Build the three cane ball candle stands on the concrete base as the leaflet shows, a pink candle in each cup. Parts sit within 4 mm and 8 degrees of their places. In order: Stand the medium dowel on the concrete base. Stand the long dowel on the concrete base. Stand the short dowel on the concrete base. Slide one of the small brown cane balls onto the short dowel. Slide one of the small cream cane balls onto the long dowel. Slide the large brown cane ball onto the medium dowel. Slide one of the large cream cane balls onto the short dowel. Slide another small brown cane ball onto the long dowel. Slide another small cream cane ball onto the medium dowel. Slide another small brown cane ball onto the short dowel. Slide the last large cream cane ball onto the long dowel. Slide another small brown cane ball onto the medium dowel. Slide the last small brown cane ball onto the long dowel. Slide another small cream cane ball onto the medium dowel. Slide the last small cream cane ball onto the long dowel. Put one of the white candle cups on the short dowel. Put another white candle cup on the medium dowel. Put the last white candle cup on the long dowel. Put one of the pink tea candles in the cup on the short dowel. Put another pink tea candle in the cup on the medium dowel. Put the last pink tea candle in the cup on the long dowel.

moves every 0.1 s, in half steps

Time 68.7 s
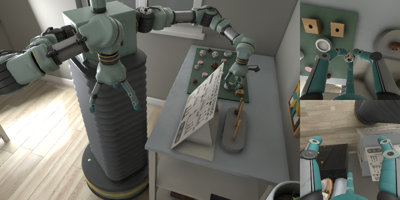C540 R470621393500600500581500558142t500418647i571541647m429541647e406583373 L617687503500600500539500408024t500518646i517490646m480488646e575610558

L485400400500512500500
L482406396500512500500
L480410394500512500500
L478414390500512500500
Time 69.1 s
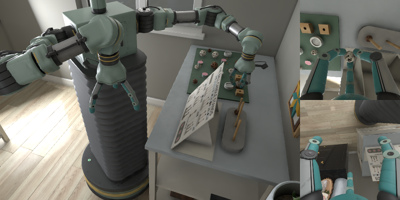C540 R470622393500600500581500558142t500418647i571541647m429541647e406583373 L614671485500600500532500405024t500518646i517490646m480489646e579606547

L476416387500512500500
L472420385500514500500
L470424385500514500500m514507493
L471430383500514500500
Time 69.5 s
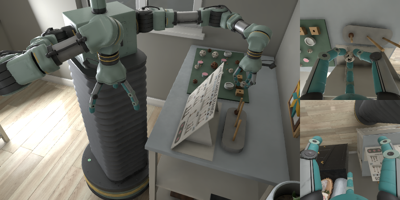C540 R470622393500600500581500558142t500418647i571541647m429541647e406583373 L611658465500600500525500403024t500518646i517490646m480489646e581601530

L468438385500512500500
L469460397500512498500
L472484415500510498500
L481508446
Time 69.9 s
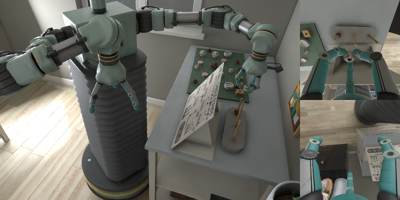C540 R470622393500600500581500558142t500418647i571541647m429541647e406583373 L606650448500600500519500402024t500518646i517490646m480488646e580596513

L489520471
L495518491
hold
hold
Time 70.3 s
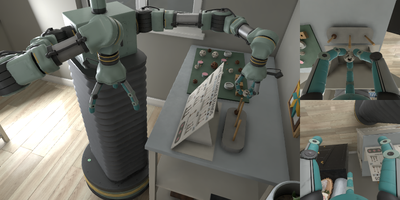C540 R470622393500600500581500558142t500418647i571541647m429541647e406583373 L605653443500600500517500401024t500518646i517490646m480488646e580598509

hold
hold
L498512500
L500526498
L500540498
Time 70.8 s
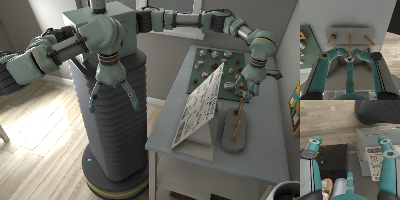C540 R470622393500600500581500558142t500418647i571541647m429541647e406583373 L605655443500600500517500401024t500518646i517490646m480488646e580599509

L498542500
L498540502
L496538502
L498550502
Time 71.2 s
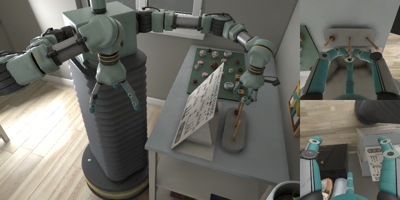C540 R470622393500600500581500558142t500418647i571541647m429541647e406583373 L605662442500600500517500401024t500518646i517490646m480488646e580603509

L496568502
L498584502
L498590500
L500582500i486506493m514506494
